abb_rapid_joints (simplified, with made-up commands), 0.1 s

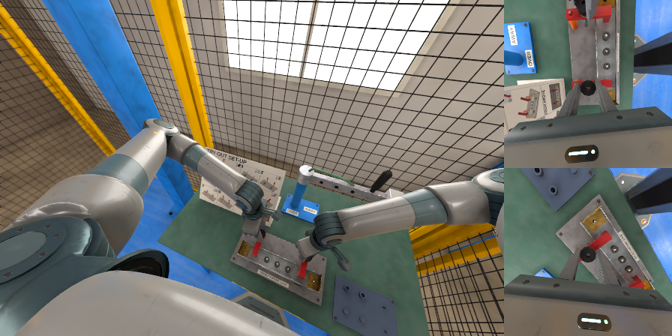R joints 84 20 -128 126 59 -62 -108, 386 -89 967, 0 0 -100, -68 73 0, 37. L joints 73 37 -111 131 55 -66 16, 387 98 993, 2 -19 -98, -100 -8 0, 37. Torso joints 940. Base. Camera 129 31 1668, 63 26 -73, 39 -92 0
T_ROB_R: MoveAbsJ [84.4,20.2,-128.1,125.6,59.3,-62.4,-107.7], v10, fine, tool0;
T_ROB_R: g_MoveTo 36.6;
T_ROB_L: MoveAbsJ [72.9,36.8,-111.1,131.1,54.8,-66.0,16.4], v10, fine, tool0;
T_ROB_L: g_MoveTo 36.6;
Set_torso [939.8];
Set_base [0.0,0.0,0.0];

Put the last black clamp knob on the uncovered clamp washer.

T_ROB_R: MoveAbsJ [84.1,20.1,-128.2,125.3,59.1,-62.2,-107.7], v20, fine, tool0;
T_ROB_R: g_MoveTo 27.0;
T_ROB_L: MoveAbsJ [71.7,36.6,-111.5,130.0,53.6,-65.3,16.0], v50, fine, tool0;
T_ROB_L: g_MoveTo 0.5;
